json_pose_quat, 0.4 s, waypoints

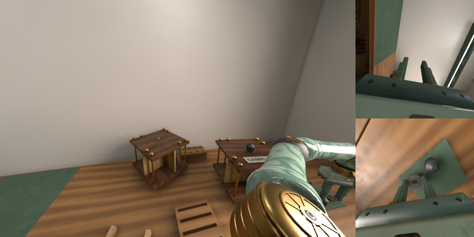R -175 -725 789, 0 -1 -100, 98 21 0, 36. L 531 475 1007, 77 -63 0, 0 1 100, 34. Base. Head -60 18. Camera 193 -81 1245, 48 -83 -30, -87 -50 0
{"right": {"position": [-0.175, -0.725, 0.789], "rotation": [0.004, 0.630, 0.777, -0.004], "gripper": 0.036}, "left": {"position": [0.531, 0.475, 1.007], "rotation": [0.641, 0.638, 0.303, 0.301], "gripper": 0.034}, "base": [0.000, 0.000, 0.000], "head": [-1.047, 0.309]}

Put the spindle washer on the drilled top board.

{"right": {"position": [-0.171, -0.725, 0.811], "rotation": [0.003, 0.626, 0.780, -0.003], "gripper": 0.000}, "head": [-1.045, 0.309]}
